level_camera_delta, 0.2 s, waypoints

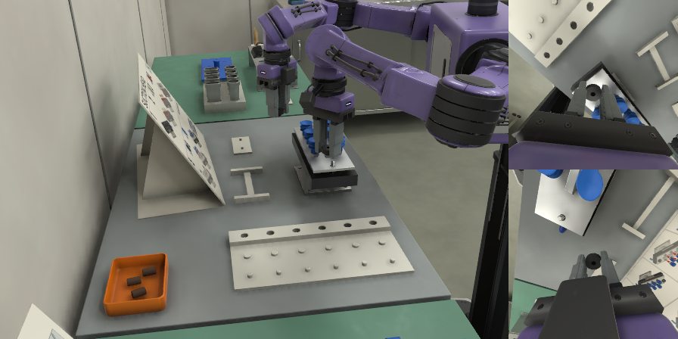R 37 461 1265, -1 100 0, -72 0 -70, 29. L 131 459 1013, -1 100 0, -71 0 71, 27. Base. Camera 595, -2 44 90, 100 5 0

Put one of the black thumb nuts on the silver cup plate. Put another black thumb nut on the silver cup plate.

R540494487501445499492 L510513504501502499490 B500500500
